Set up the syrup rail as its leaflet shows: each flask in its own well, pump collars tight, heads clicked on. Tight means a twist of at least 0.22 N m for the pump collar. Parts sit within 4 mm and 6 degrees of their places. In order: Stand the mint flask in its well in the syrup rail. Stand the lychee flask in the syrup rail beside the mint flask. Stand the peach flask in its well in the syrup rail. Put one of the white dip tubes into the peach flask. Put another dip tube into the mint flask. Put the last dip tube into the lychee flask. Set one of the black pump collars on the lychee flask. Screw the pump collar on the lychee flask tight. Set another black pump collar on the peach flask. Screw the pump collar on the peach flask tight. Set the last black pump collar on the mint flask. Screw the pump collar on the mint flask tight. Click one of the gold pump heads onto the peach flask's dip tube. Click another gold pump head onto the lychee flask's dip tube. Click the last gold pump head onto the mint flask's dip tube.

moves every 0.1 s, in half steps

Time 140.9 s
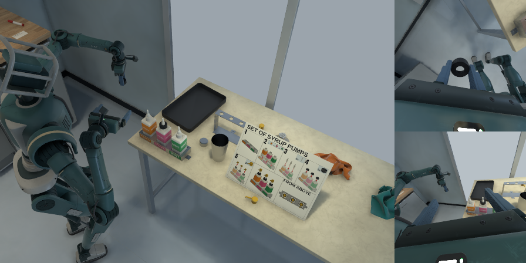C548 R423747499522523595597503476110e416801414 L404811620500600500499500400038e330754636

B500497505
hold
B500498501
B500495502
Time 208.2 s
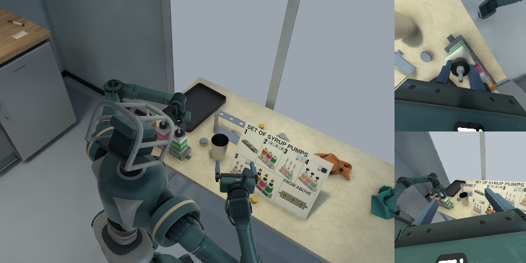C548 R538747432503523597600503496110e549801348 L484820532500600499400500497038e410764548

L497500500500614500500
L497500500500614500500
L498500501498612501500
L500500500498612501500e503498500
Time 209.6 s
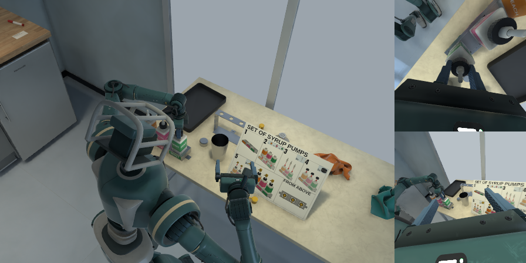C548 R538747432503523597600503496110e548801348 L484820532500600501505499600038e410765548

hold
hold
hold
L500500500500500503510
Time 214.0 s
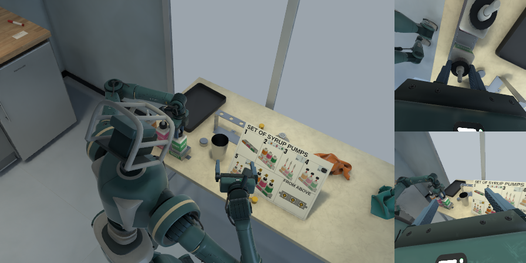C548 R538747432503523597600503496110e548801348 L484820532499600500549500587039e411764548

hold
L500500500499524498500
L500500500499568498500
L500500500500602500500e500498500
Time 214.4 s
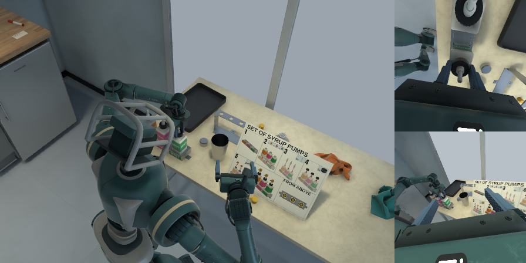C548 R538747432503523597600503496110e548801348 L484820532499600500574501567038e410764548

L500500500500612500500
L500500500499614498500
L500500500499614498500e497500500
L500500500499612498500
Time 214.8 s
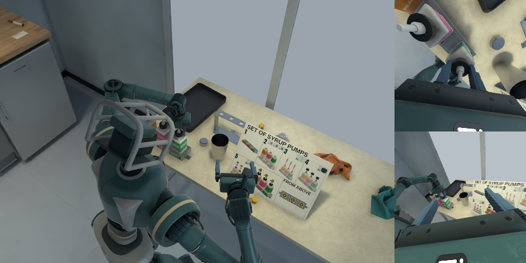C548 R538747432503523597600503496110e549801348 L484820532500600501599500490038e410764548

L502500499499612498500
L502500499497614500500
L502500499497614500500e497496500
L499500498497612500500
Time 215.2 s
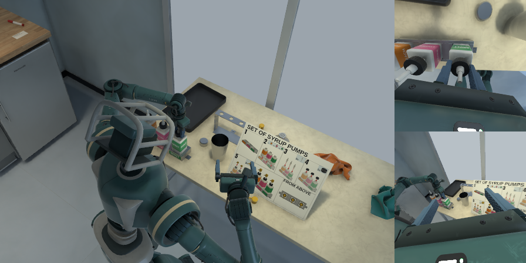C548 R538747432503523597600503496110e549801348 L484820532500600501560501420038e410764548

L499500498499612498500
L499500498497614500500
L500502497498614501500
L500502497498614501500e500496500
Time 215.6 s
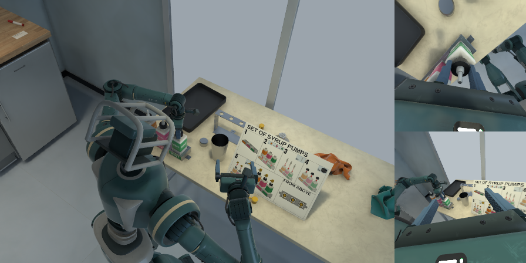C548 R538747432503523597600503496110e549801348 L484821532501600501481501402038e410765548

L499500498497614500500
L499500498496612501500
L499500498497612502500
L499500498498612501500
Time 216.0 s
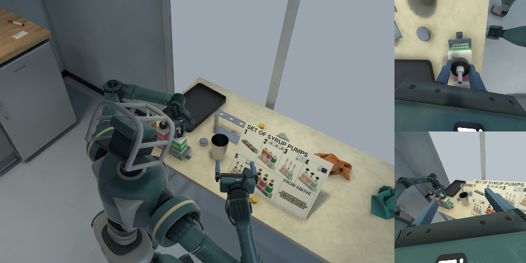C548 R538747432503523597600503496110e549801347 L484821532501600500414501448038e410765548

L499500498498614501500e500496500
L499500498497614502500
L499500498497614502500
L499500498498612501500
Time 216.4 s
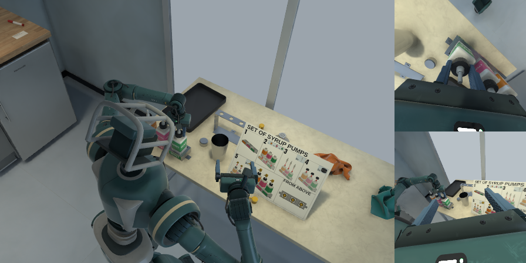C548 R538747432503523597600503496110e549801347 L484821531501600499404501528038e410765548

L497502500498612501500
L498500501498614501500e503496500
L498500501498614501500
L500500500500614500500
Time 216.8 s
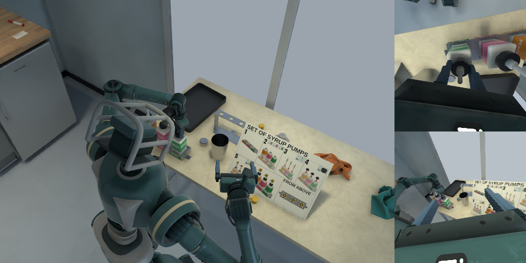C548 R538747432503523597600503496110e549801348 L484821532500600499457501590038e410765548

L500500500500612500500
L500500500500588500500
L500500500501544502500
L498500501501512502500
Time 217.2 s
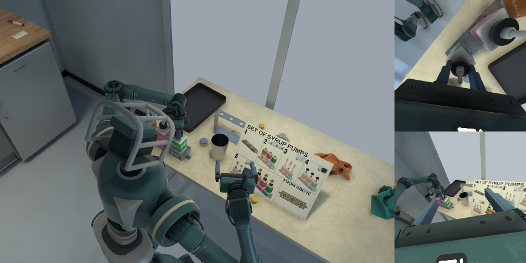C548 R538747432503523597600503496110e549801348 L484821531499600500506500600038e410766548

L498500501
hold
L498500501500500500510
hold
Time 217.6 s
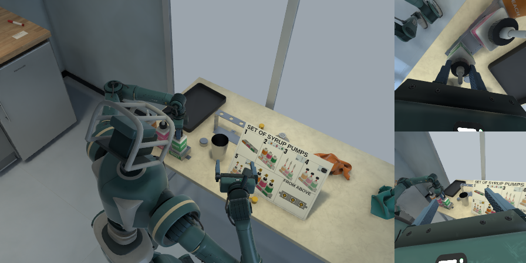C548 R538747432503523597600503496110e549801348 L484821532500600499506501600045e410766548

hold
hold
L502500499501496502500
L500500500501464502500
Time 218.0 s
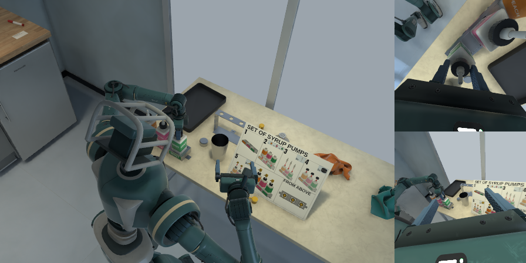C548 R538747432503523597600503496110e549801348 L484821531499600500502500600048e410766548

L500500500501424502500e500494500
L500500500500400500500
L500500500500394500500
L500500500501392502500
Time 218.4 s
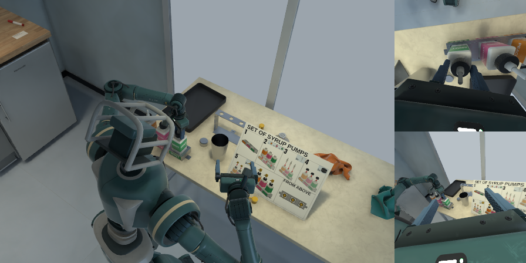C548 R538747432503523597600503496110e549801348 L484821532499600499435500576048e410765548

L500500500501394502500e497494500
L502500499501394502500
L500498500503394500500
L500500500503394500500
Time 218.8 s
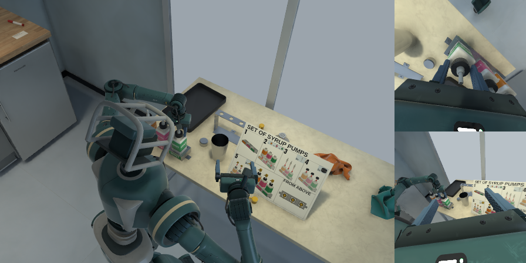C548 R538747432503523597600503496110e549801347 L484821532499600500400499509048e410765548

L500500500500394500500
L500500500500392500500e497496500
L500500500501392502500
L500500500501394502500
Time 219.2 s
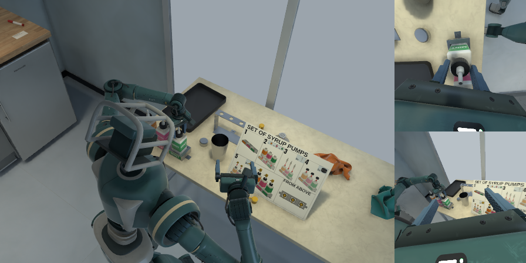C548 R538747432503523597600503496110e549801347 L484821532500600499424499435048e410764548

L500500500503394500500
L500500500503394500500
L500500500501394502500e500494500
L500500500500394500500
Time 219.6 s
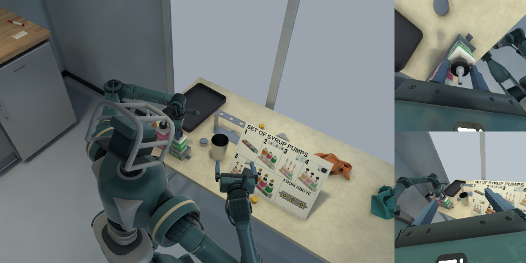C548 R538747432503523597600503496110e549801347 L484821532500600500482500402048e410764548

L500500500503394500500
L500500500501394502500
L502500499501394502500
L500500500501394502500e500494500
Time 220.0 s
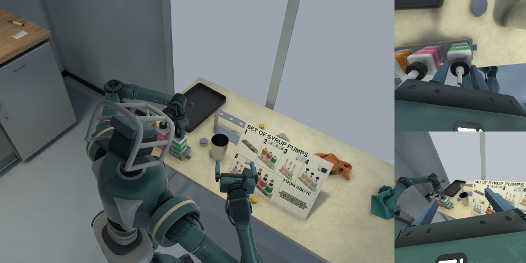C548 R538747432503523597600503496110e549801347 L484821532499600500565500424048e410765548

L500500500503394500500
L500500500503394500500
L500500500501394502500
L500500500500394500500
